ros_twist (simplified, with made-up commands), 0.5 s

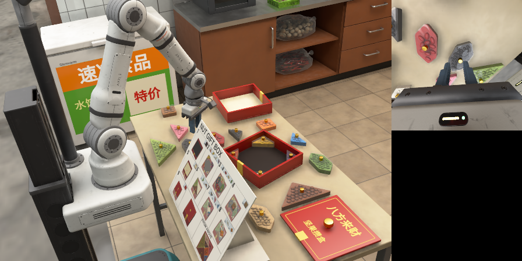R 411 142 112, -5 8 -100, -82 -57 0, 27. Base. Camera 42 -1162 983, 23 81 -55, 94 -33 -9

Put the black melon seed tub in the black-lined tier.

twist: {linear: {x: -0.032, y: 0.025, z: -0.013}, angular: {x: 0.01, y: 0.00, z: 0.02}}
gripper: {position: 0.028}
cmd_vel: {linear: {x: 0.000, y: 0.000}, angular: {z: 0.000}}
